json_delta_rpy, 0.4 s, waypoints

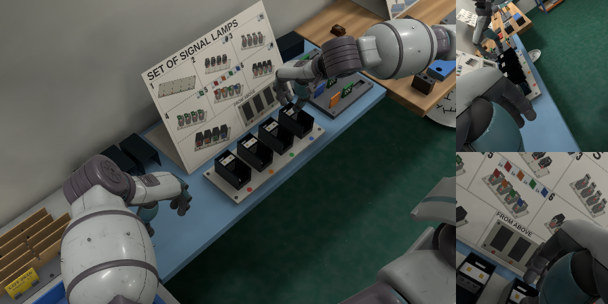R 672 -130 92, -1 -1 -100, 100 -3 -1, 19, tips 22 38 153, 31 77 154, 6 77 154. L 598 381 165, 1 0 -100, 1 100 0, 62, tips 21 -16 153, 30 -99 155, 5 -99 155. Base. Camera 62 722 1173, 44 -44 -78, -71 -71 0

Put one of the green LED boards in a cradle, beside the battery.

{"right": {"position": {"x": 61.5, "y": -135.2, "z": 22.4}, "rotation": {"roll": 0.4, "pitch": -0.5, "yaw": 1.2}, "grip": 0.17, "thumb": {"thumb_x": -0.8, "thumb_y": -0.6, "thumb_z": 0.0}, "index": {"index_x": -0.9, "index_y": 1.2, "index_z": 0.0}, "middle": {"middle_x": 0.0, "middle_y": 1.6, "middle_z": -0.1}}, "left": {"position": {"x": -0.2, "y": -0.3, "z": 0.0}, "thumb": {"thumb_x": 0.2, "thumb_y": 0.0, "thumb_z": 0.0}, "index": {"index_x": 0.0, "index_y": -0.2, "index_z": 0.0}, "middle": {"middle_x": 0.0, "middle_y": -0.1, "middle_z": 0.0}}}
